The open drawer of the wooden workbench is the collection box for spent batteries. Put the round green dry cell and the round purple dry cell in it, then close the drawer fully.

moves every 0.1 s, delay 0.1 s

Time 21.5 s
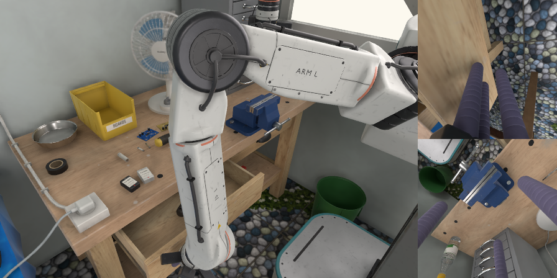C536 R547583477500600500428500430116e638492504 L483684356467588535561548437024e502530346

L471498532510500510500
L471498533510500510500
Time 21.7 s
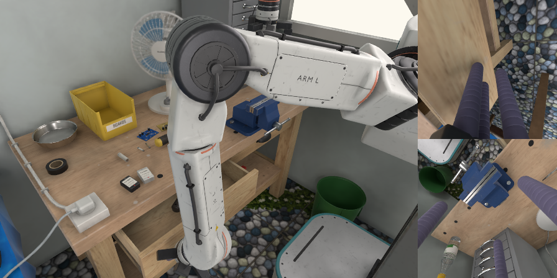C536 R547583477500600500428500430116e638492504 L477684362461583541558556441024e503533343

L471497533510500510500
L471497532510500510500
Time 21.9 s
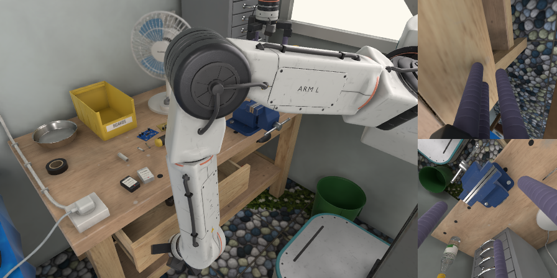C536 R547583478500600500428500431116e638492504 L471684369455577546553564445024e503537339

L472497531510500510500
L473497529510500509500
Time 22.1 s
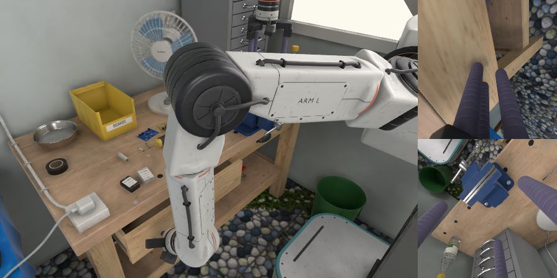C536 R547583477500600500428500430116e638492504 L464684376450569552548572450024e503542335

L476497527509500508500e499524496
L481497521507500507500e498521501
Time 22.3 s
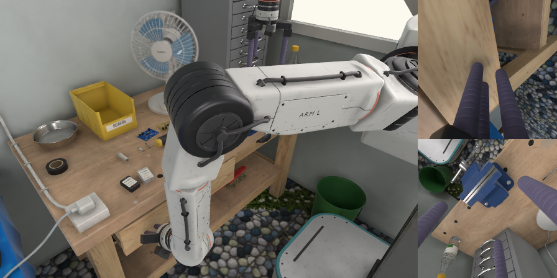C536 R547583477500600500428500430116e638492504 L458684382445562557543579456024e503548332

L486498516504500505500
L490498511502500503500
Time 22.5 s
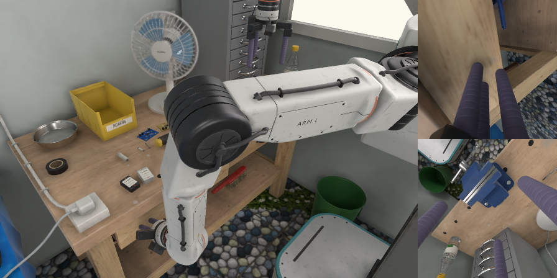C536 R547582477500600500428500430116e638491504 L453683387442555560538584461024e503552332

L492498510
L494499507
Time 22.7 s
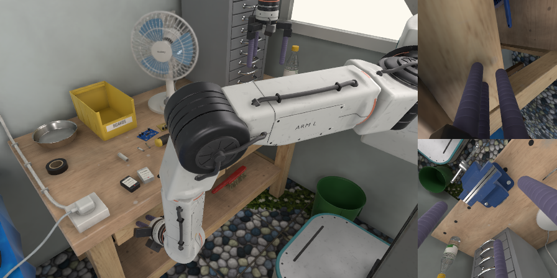C536 R547583478500600500428500430116e638491504 L450683390441552561536585462024e502554334

L496499506
L496498505
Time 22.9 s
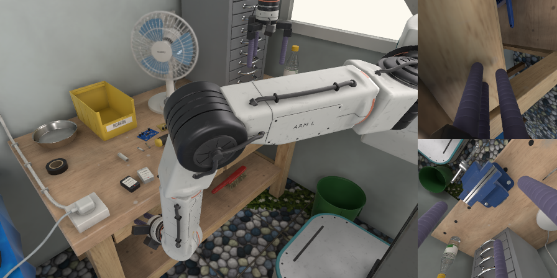C536 R547583477500600500428500430116e638491504 L449683391441552561536585462024e502554334

hold
hold
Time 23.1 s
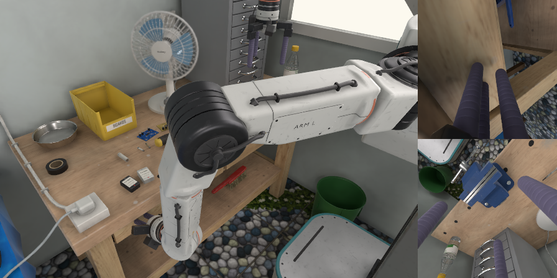C536 R547582477500600500428500430116e638491504 L449683391441553561536585462024e502554334

L497498504
hold
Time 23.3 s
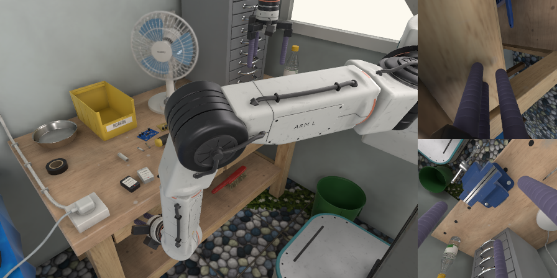C536 R547583477500600500428500430116e638491504 L449683391441553561536585462024e502554334

hold
hold
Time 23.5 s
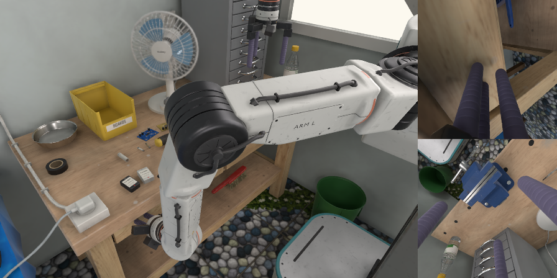C536 R547583477500600500428500431116e638491504 L449683391441553561536585462024e502554334

L504496497
L512494488
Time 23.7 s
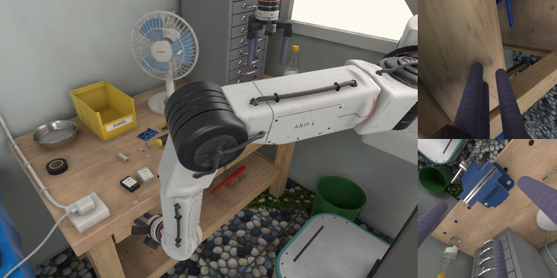C536 R547583477500600500428500431116e638491504 L449683391441553561536585462024e502554334

L524493475
Re498501499 L532491467500500500540e510490476
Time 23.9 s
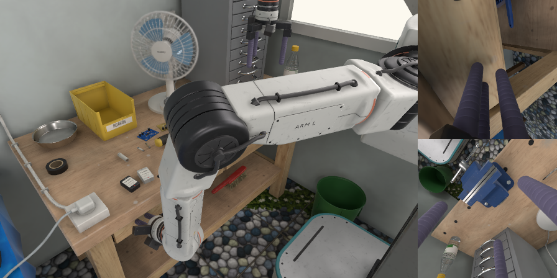C536 R547583478500600500428500431116e638491504 L451682389441553561536585462024e503553332

L533490467500500500540e509489482
L529491471501500500540e506491489
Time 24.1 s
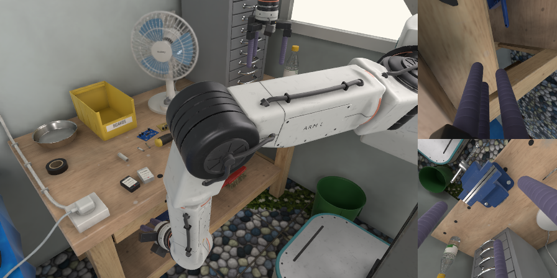C536 R547583478500600500428500430116e638491504 L457681382441553561537585462024e505551326

L522494479501500500540
L515496486500500500540
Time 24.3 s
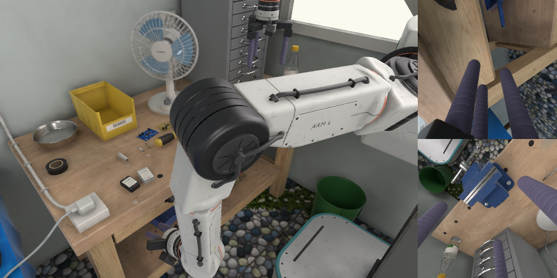C536 R547582477500600500428500430116e638491504 L464679376441553561537585462049e507548324

L508498493500500500540
L503499497500500501540
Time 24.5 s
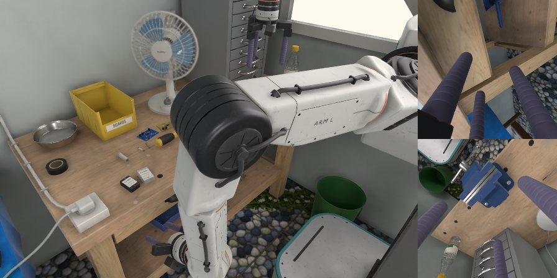C536 R547583477500600500428500430116e638492504 L467678373441553561537585462071e507547323

L501499499500500501519
L501498500
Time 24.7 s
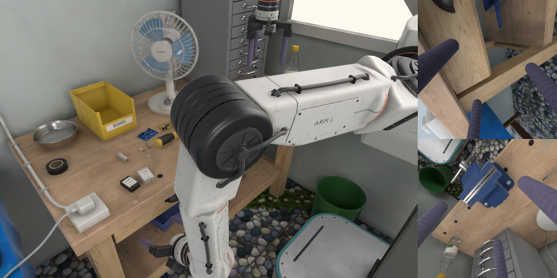C536 R547583477500600500428500430116e638492504 L468678372441553561537585462111e507547323

hold
hold
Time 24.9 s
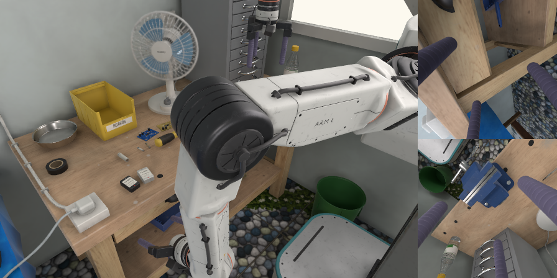C536 R547583477500600500428500430116e638492504 L468678372440552561536585462116e508547323

hold
hold
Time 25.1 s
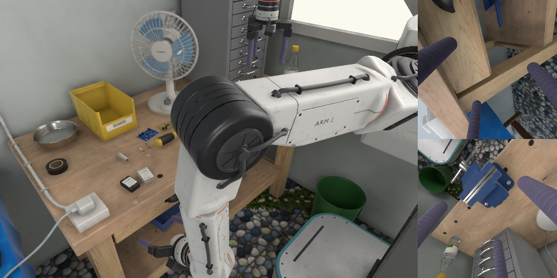C536 R547583477500600500428500430116e638492504 L468678372441552561536585462116e508547323

hold
hold
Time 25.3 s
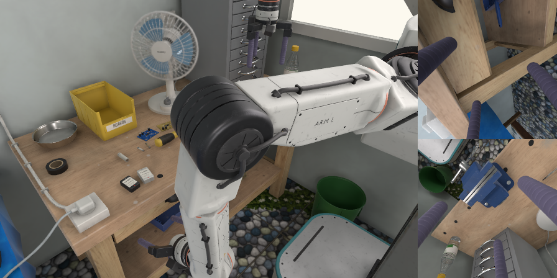C536 R547583477500600500428500430116e638492504 L468678372441552561536585462116e508547323

hold
hold
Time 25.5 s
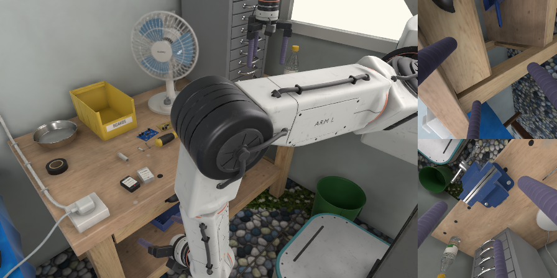C536 R547583477500600500428500430116e638492504 L468678372441552561536585462116e508547323

done
